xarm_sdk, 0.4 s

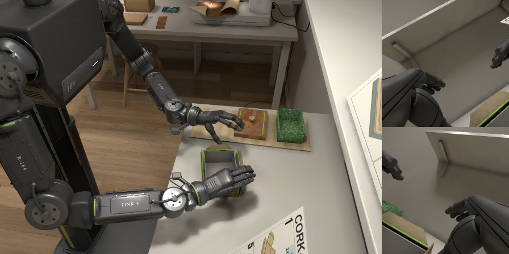R 561 -25 899, 48 64 -59, 60 25 76, 81, tips 13 -11 103, 17 88 105, 3 90 105, -11 90 102, -23 88 86. L 508 118 923, 78 -18 -60, -61 -3 -79, 81, tips 13 11 103, 17 -88 105, 4 -90 105, -10 -90 102, -23 -86 87. Base. Camera 632 -608 1602, -25 71 -66, 95 30 -3
right.set_servo_cartesian([560.6, -25.3, 898.9, 128.0, -15.4, 131.3])
right.set_gripper_position(850)
right.move_thumb(12.7, -11.2, 103.0)
right.move_index(17.4, 88.0, 104.6)
right.move_middle(3.3, 89.7, 105.3)
right.move_ring(-10.9, 90.2, 102.3)
right.move_little(-23.4, 87.7, 85.8)
left.set_servo_cartesian([508.0, 117.8, 922.5, -127.2, -7.6, -97.4])
left.set_gripper_position(850)
left.move_thumb(12.6, 11.0, 103.0)
left.move_index(17.3, -87.8, 104.6)
left.move_middle(3.6, -89.6, 105.3)
left.move_ring(-10.4, -90.4, 102.2)
left.move_little(-23.0, -85.6, 86.9)
base.move(0.0, 0.0, 0.0)

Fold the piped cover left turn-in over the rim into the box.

right.set_servo_cartesian([560.0, -21.8, 896.1, 129.8, -14.3, 131.2])
right.move_thumb(13.0, -11.1, 103.3)
right.move_index(17.4, 90.0, 103.7)
right.move_middle(3.7, 90.3, 105.7)
right.move_ring(-10.9, 90.7, 102.1)
right.move_little(-23.4, 87.8, 85.9)
left.set_servo_cartesian([515.3, 94.5, 910.8, -127.3, -4.1, -92.5])
left.move_thumb(12.4, 10.7, 103.2)
left.move_index(17.3, -89.6, 104.6)
left.move_middle(3.7, -89.7, 105.3)
left.move_little(-23.4, -87.8, 86.0)
base.move(0.1, -0.2, 0.0)
